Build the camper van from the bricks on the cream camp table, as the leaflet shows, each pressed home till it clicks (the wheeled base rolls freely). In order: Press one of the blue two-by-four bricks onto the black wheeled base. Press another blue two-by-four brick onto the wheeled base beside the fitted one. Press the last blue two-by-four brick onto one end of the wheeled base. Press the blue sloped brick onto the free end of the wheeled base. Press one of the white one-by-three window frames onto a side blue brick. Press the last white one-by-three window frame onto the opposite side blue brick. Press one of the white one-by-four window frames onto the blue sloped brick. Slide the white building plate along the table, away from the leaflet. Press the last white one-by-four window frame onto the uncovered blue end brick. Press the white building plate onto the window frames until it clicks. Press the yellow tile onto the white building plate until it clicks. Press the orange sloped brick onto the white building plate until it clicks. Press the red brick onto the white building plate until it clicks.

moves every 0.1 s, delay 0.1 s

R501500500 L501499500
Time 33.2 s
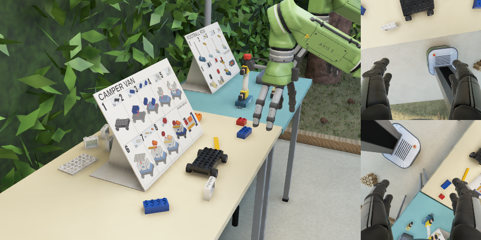C524 R605590554499600499401499484126t518426647i518574647m482574647r482426647e678551570 L564601492500600501560500580126t518574647i518426647m482426647r482574647e636565484

R501500500500499500500t500506500i500494500m500494500r500506500
R500500501499496500500t500512500i500489500m500489500r500511500
R497501502499492500500t500511500i500489500m500489500r500511500 L501500500
R494503503499488500500t500509499i500490499m500490499r500510499
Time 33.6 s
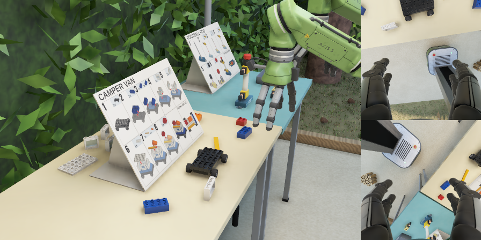C524 R605590554499600498402499480113t518435647i518565647m482565647r482435647e678551570 L564601492500600501560500580126t518574647i518426647m482426647r482574647e636565484

R492503504498485499500t500506500i500489500m500489500r500511500
R491504504497483499500t500505500i500489500m500489500r500511500e489501499
R490504505497482499500t500505500i500490500m500490500r500510500e488501499
R490504505498481499500t500507500i500496500m500496500r500504500
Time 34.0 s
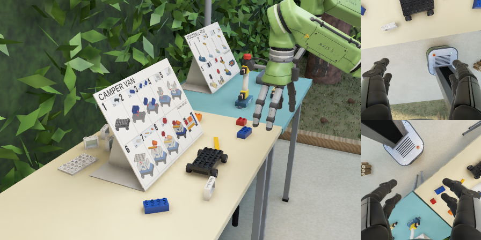C524 R601592556502600494410499457092t518444647i518552647m482552647r482448647e674550570 L564601492500600501560500580126t518574647i518426647m482426647r482574647e636565484

R490504505498481499500t500508500i500496500m500496500r500504500
R490504505498481499500t500500501i500494500m500494500r500506500
R489504505498481499500t500508500i500479498m500479498r500521498e484499500
R490504505498482498500t500502500i500500499m500500499r500500499e484499500
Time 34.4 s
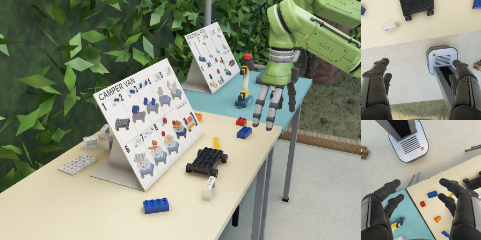C524 R596594558506600492426499433079t518449647i518545647m482545647r482455647e668549570 L564601492500600501560500580126t518574647i518426647m482426647r482574647e636565484

R490504505498482498500t500507499i500497500m500497500r500503500
R490504504498482498500t500499500i500510501m500510501r500490501
R490504504499481498500t500499500
R490504505499481499500t500498500
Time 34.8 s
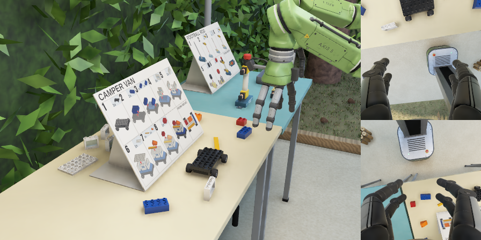C524 R591596560512599492447499415072t518455647i518543647m482543647r482457647e661547570 L564601492500600500560500580126t518574647i518426647m482426647r482574647e636565484

R490504505499482499500
R490504505499482498500
R490503504499481497500
R490504504500481498500
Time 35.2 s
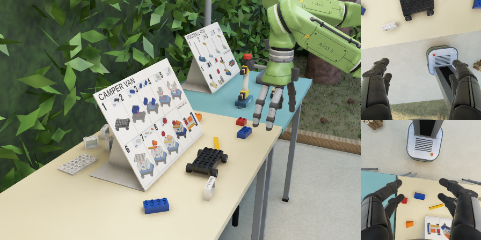C524 R587598562518598494473499404077t518454647i518546647m482546647r482454647e653544570 L564601492500600501560500580126t518574647i518426647m482426647r482574647e636565484

R489504504500481498500
R490504505500481498500
R490504504500482498500
R490504504500482498500
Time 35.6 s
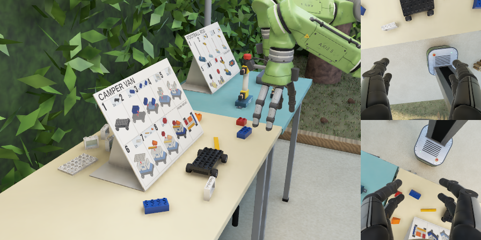C524 R582600564523597500502499400077t518454647i518546647m482546647r482454647e645541569 L564601492500600500560500580126t518574647i518426647m482426647r482574647e636565484

R490504504500481498500
R491505505501481498500
R491505505501482498500
R491505504501482498500
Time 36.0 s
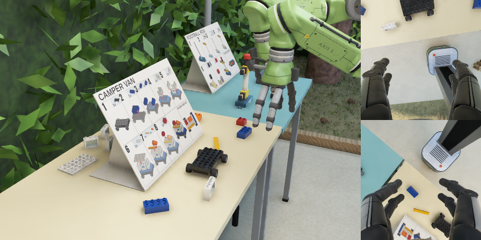C524 R577603567526596507530499405077t518454647i518546647m482546647r482454647e638538568 L564601492500600501560500580126t518574647i518426647m482426647r482574647e636565484

R491506503501481498500
R491506503502481498500e490504495 Le499499500
R491506504502481499500e492508496 Le499498500
R492507504502482499500
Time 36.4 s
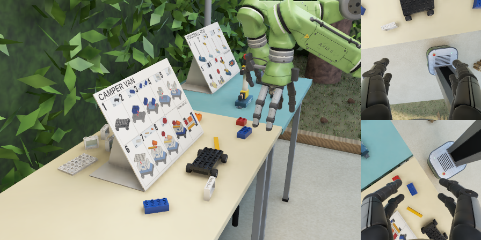C524 R572606568527595517556499417077t518453647i518546647m482546647r482454647e633538566 L564601492500600500560500580126t518574647i518426647m482426647r482574647e636565484

R493507504502482499500
R493507503502481499500
R492508503502481499500
R493509503502481499500
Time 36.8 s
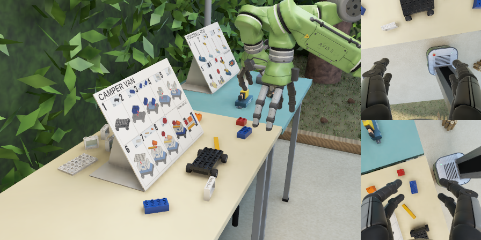C524 R568609570523594526577499436077t518453647i518546647m482546647r482454647e630539564 L564601492500600501560500580126t518574647i518426647m482426647r482574647e636565484

R494509503502481499500
R494509503503481499500
R495509503503482500500
R495509503502482500500
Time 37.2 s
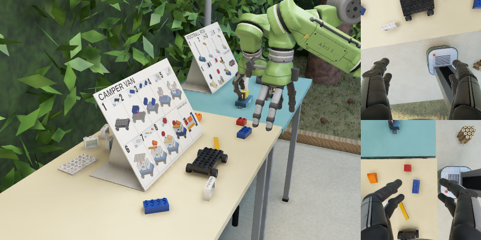C524 R565613572517592536592499460077t518453647i518546647m482546647r482454647e629540562 L564601492500600501560500580126t518574647i518426647m482426647r482574647e636565484

R495510503502481500500
R496510503503481500500
R497511503503481500500
R497511502503481501500
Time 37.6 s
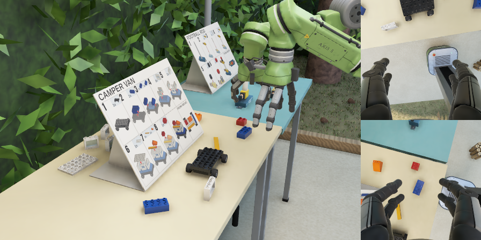C524 R562618573506590542599499488077t518453647i518546647m482546647r482454647e632544561 L564601492500600501560500580126t518574647i518426647m482426647r482574647e636565484

R497511502503481501500
R497511502503481501500
R498511502502481501500
R499512502502481501500
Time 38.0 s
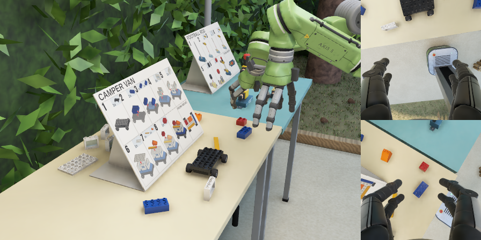C524 R560623574493588546599499517077t518453647i518546647m482546647r482454647e636548561 L564601492500600501560500580126t518574647i518426647m482426647r482574647e636565484

R499512502503482502500
R499512502503482502500
R500512502502481502500
R500512502502481502500
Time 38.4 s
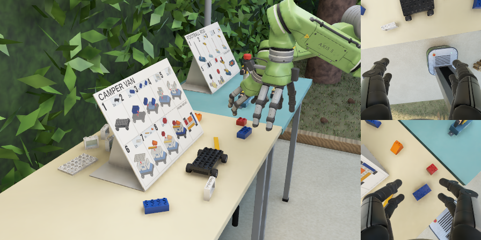C524 R558628574479586545590499543077t518453647i518546647m482546647r482454647e643552562 L564601492500600501560500580126t518574647i518426647m482426647r482574647e636565484

R501512502502481502500
R501513502502481502500
R501512502502482502500
R501511501502482503500
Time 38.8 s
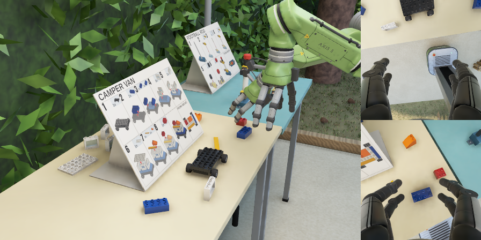C524 R558634575465585540574499567077t518453647i518546647m482546647r482454647e651557565 L564601492500600501560500580126t518574647i518426647m482426647r482574647e636565484

R502511500501484503500
R502509501501486502500
R501508501501490502500
R501508501500494501500
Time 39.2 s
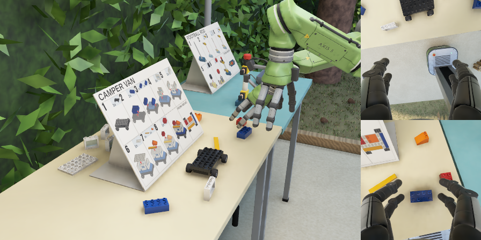C524 R557639575454582533557500582077t518453647i518546647m482546647r482454647e657560567 L564601492500600501560500580126t518574647i518426647m482426647r482574647e636565484

R501506500500496501500
R501502500
R502500500500500500500
hold
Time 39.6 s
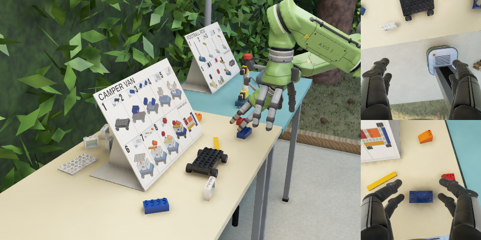C524 R557641575451582530553500585077t518453647i518546647m482546647r482454647e659561567 L564601492500600501560500580126t518574647i518426647m482426647r482574647e636565484

R501499500
R501502500
R501507500
R501510500
R501512500
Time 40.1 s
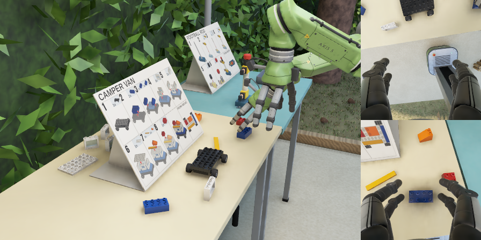C524 R557642575452582531553500584077t518453647i518546647m482546647r482454647e658561567 L564601492500600501560500580126t518574647i518426647m482426647r482574647e636565484

R501512500
R501509500
R501505500
hold
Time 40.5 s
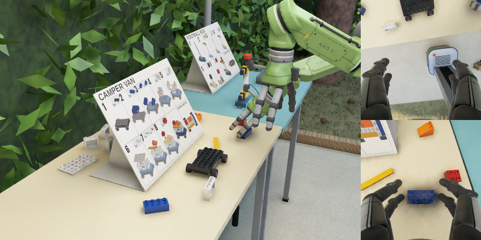C524 R557647575452582531554500584077t518453647i518546647m482546647r482454647e656563567 L564601492500600501560500580126t518574647i518426647m482426647r482574647e636565484

R501500501
Rt500504500i500497500m500497500r500503500
Rt500505500i500496500m500496500r500504500
Rt500505500i500496500m500496500r500504500
